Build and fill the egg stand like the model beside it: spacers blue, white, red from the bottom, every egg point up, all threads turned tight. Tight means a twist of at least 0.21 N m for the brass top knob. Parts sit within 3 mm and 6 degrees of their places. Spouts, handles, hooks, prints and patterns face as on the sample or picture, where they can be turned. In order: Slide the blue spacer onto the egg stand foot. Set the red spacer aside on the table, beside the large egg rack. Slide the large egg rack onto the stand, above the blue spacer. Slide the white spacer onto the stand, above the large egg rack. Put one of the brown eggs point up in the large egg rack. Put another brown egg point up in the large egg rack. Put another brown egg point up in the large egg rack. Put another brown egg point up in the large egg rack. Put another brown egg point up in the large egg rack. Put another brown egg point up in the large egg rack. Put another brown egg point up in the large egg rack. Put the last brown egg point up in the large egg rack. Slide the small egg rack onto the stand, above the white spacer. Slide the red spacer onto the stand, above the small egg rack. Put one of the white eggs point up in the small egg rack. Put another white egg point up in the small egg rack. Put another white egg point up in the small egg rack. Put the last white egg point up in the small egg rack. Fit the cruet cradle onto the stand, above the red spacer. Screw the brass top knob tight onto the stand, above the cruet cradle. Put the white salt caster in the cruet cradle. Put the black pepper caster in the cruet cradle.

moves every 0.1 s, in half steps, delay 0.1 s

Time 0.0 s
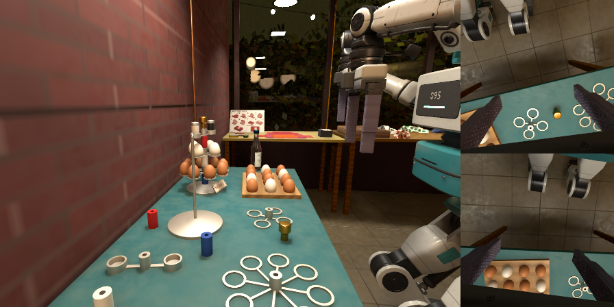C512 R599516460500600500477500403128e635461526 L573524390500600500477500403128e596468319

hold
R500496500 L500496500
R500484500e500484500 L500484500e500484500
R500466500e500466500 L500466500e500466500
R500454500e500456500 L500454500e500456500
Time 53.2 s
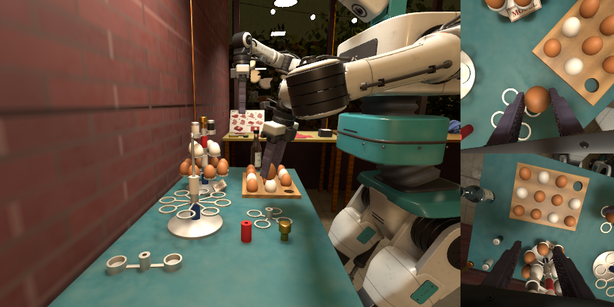C512 R511509494500600500499500400056e565455545 L527555435482597518569499573043e532493350

L414488451
L411496456
L409504462
L408512468
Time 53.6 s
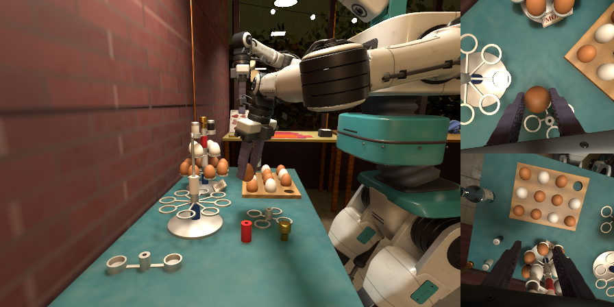C512 R511509494500600500499500400056e565455545 L507553424482597518569499573043e534490339

L415518475
L428520482
L453520491
L477516496
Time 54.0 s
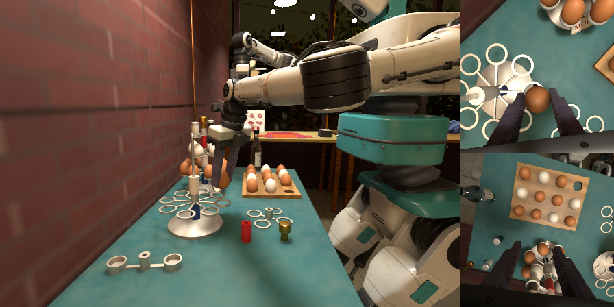C512 R511509494500600500499500400056e565455545 L490557419482597518569499573043e534491339

L494510501
hold
hold
hold
L500498500
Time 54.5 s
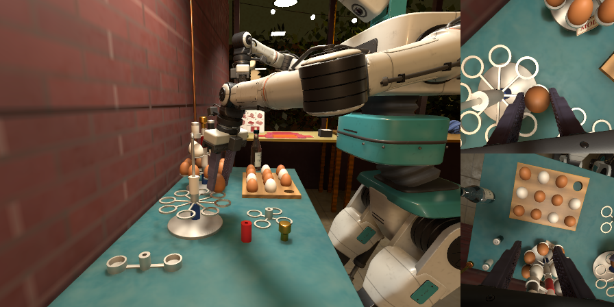C512 R511509494500600500499500400056e565455545 L488559419481597518569500573043e534492340

hold
L500502500
L500510500
L500518500
L500520500e500502502
L500514500
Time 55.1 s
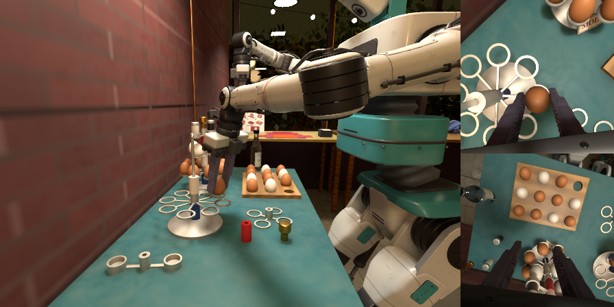C512 R511509494500600500499500400056e565455545 L488562419482597518569500573043e535493340

hold
L500500500
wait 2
L500500500500500500516
hold
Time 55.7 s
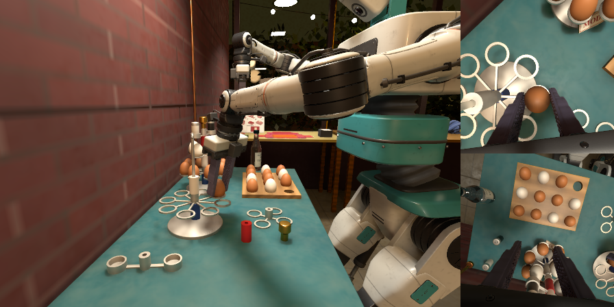C512 R511509494500600500499500400056e565455545 L488563419481597518569500573043e535493340

hold
hold
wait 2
L500488500
L500472500
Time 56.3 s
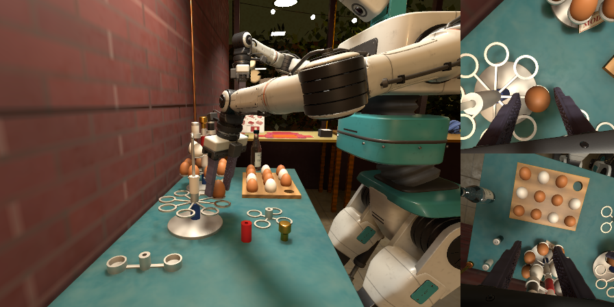C512 R511509495500600500499500400056e565455545 L488563419481597518569500573059e535493340

L502452500502498504500
L509438505507496507500
L527436525512494515500
L549448545516492518500
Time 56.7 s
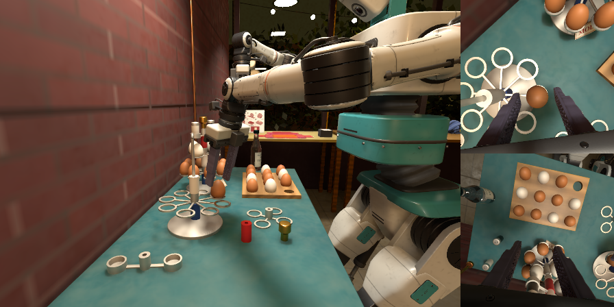C512 R511509495500600500499500400056e565455545 L489553420478596520568500574059e535489338

L560476566516494516500
L561506580514496515500
L558528586509500511500
L552534589507502509500
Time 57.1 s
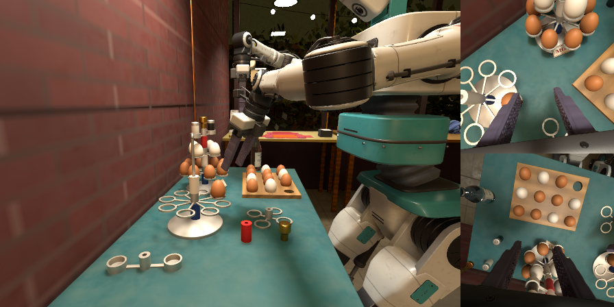C512 R511509494500600500499500400056e565455545 L501548433465589529564500577059e535491339

L550540587507504507500
L546542585507506505500
L539540580507506505500
L534536571507506505500e504524558
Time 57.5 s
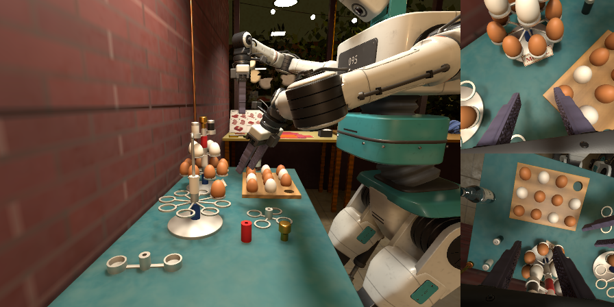C512 R511509494500600500499500400056e564455545 L512556452461585534566500575059e533499354

L526526551505504506500e504518540
L513516531505502506500
L506508513
hold
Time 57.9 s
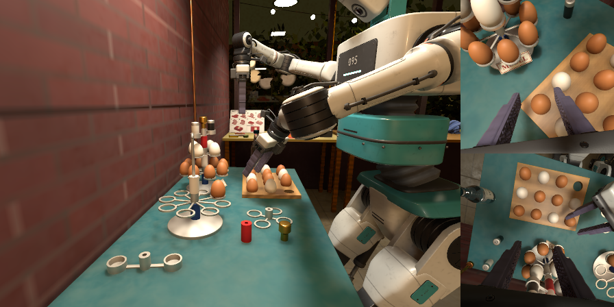C512 R511509495500600500499500400056e565455545 L517562464458582539568500573059e535504364

hold
hold
L500514498
L500528498
L500546498
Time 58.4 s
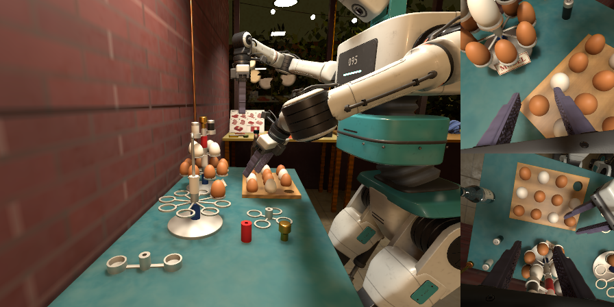C512 R511509494500600500499500400056e565455545 L518564465458582539568500573059e535505364

L500558500
L498550500
L500534502
L502518502
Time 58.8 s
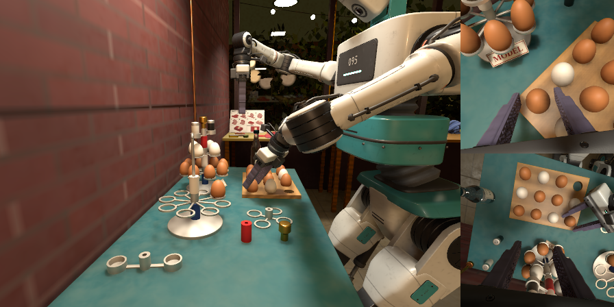C512 R511509494500600500499500400056e565455545 L517574464458582539568500573059e538510364

hold
hold
hold
L500500498500500500481
hold
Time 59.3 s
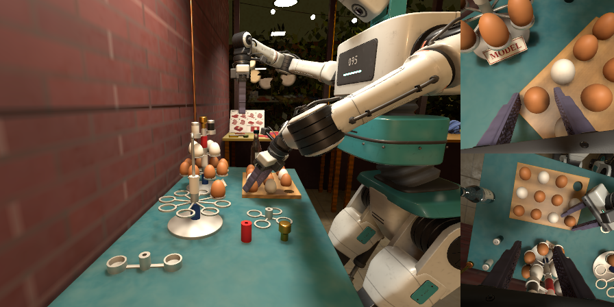C512 R511509495500600500499500400056e565455545 L518577465458582539568500573059e538511364

hold
hold
hold
hold
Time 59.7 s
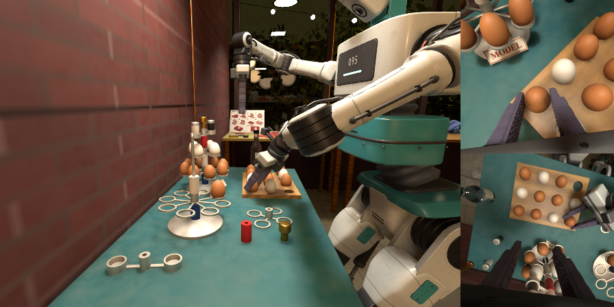C512 R511509495500600500499500400056e565455545 L518577464458582539568500573044e538511364

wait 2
L500486500
L500472500
L495448492500502500500
L492430481500506500500e481458474
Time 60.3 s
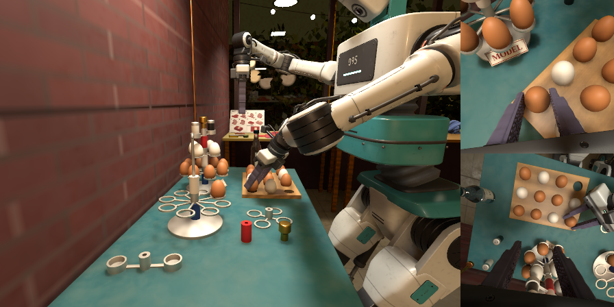C512 R511509495500600500499500400056e565455545 L518574464458582539568500573043e538510364

L483424458500508500500e480446450
L475428440500510500500e486446427
L468438427500510500500e496454412
L465448419500510500500e506456407
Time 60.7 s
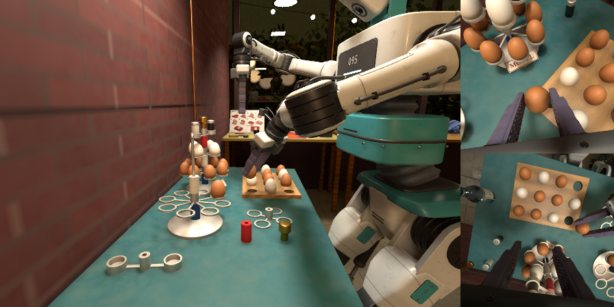C512 R511509495500600500499500400056e565455545 L514558456460582541572500569043e534500353

L462458416500512500500e515456404
L460466414500512500500
L456470412500512500500
L454474413500514500500
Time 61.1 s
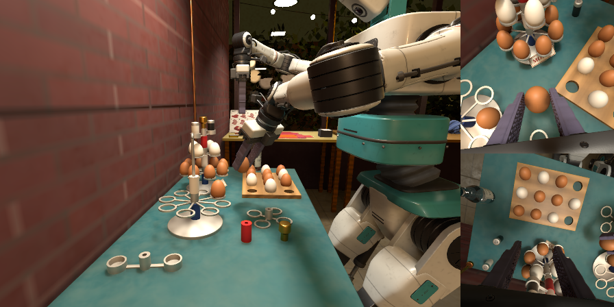C512 R511509494500600500499500400056e565455545 L506549437464582545578500562043e537491332

L452480413500514500500
L450484411498512500500
L448486413498514500500
L444492416500514500500
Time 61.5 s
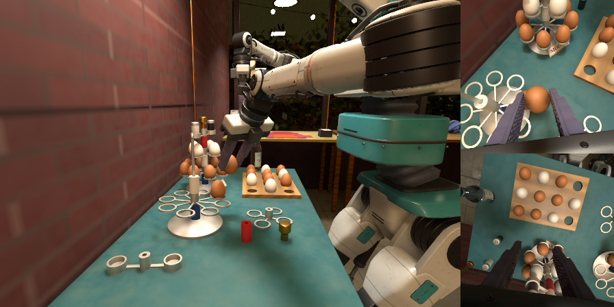C512 R511509494500600500499500400056e565455545 L495544418469582548584500554043e546485316

L441496418500514500500
L437502422498516500500
L430508431498516500500
L421516444500518502500
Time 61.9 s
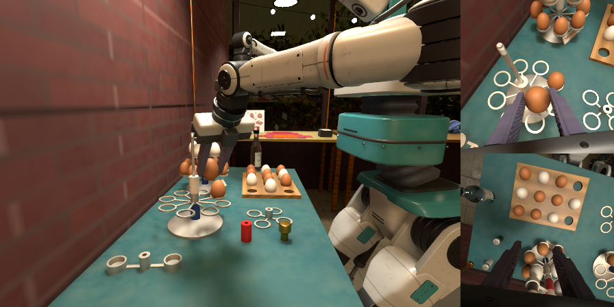C512 R511509494500600500499500400056e565455545 L482543400475582551590499545043e551484310

L415526473500518502500
L414536502498516500500
L426538536498512502500
L441538565498506502500
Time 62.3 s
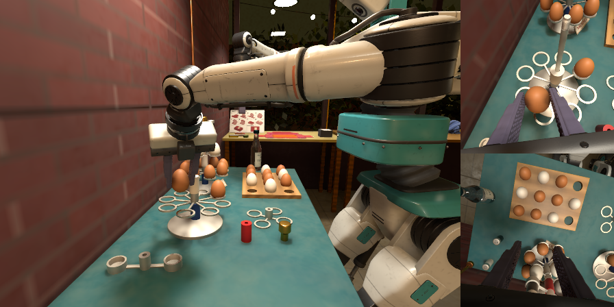C512 R511509494500600500499500400056e565455545 L464548393482582555595499532043e543489321

L456536575498502502500
L470530574
L483522550498500502500
L493516527
